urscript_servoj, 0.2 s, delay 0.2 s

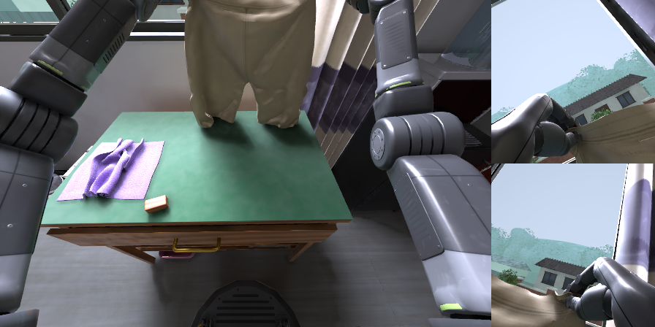R joints 99 12 -16 39 69 -37 -20, 829 -170 599, 69 56 -45, 54 1 84, 0, tips 15 44 124, 23 53 126, 8 53 126, -12 47 122, -28 49 109. L joints 108 23 -65 56 32 -29 50, 824 150 602, 83 -24 -50, -52 -1 -85, 0, tips 17 -45 124, 22 -57 127, 4 -50 126, -13 -47 122, -27 -49 109. Torso joints 170. Base. Head 0 39. Camera 173 0 631, 65 0 -76, 0 -100 0
servoj([1.7278, 0.2162, -0.2838, 0.6843, 1.2055, -0.6409, -0.3515]) # right
rq_move(255) # right
set_thumb([0.015, 0.044, 0.124]) # right
set_index([0.023, 0.053, 0.126]) # right
set_middle([0.008, 0.053, 0.126]) # right
set_ring([-0.012, 0.047, 0.122]) # right
set_little([-0.028, 0.049, 0.109]) # right
servoj([1.8916, 0.4084, -1.1331, 0.9824, 0.5517, -0.5055, 0.8669]) # left
rq_move(255) # left
set_thumb([0.017, -0.045, 0.124]) # left
set_index([0.022, -0.057, 0.127]) # left
set_middle([0.004, -0.050, 0.126]) # left
set_ring([-0.013, -0.047, 0.122]) # left
set_little([-0.027, -0.049, 0.109]) # left
set_torso([0.170])
set_base([0.000, 0.000, 0.0000])
set_head([0.0001, 0.6800])

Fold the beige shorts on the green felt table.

servoj([1.6029, 0.3025, -0.3371, 0.9837, 1.0345, -0.7527, -0.0113]) # right
set_thumb([0.022, 0.087, 0.096]) # right
set_index([0.017, 0.024, 0.111]) # right
set_middle([0.005, 0.038, 0.118]) # right
servoj([1.8598, 0.4929, -1.1162, 1.1852, 0.5925, -0.6809, 0.8875]) # left
set_thumb([0.021, -0.087, 0.096]) # left
set_index([0.018, -0.026, 0.112]) # left
set_middle([0.005, -0.035, 0.117]) # left
set_ring([-0.013, -0.048, 0.122]) # left
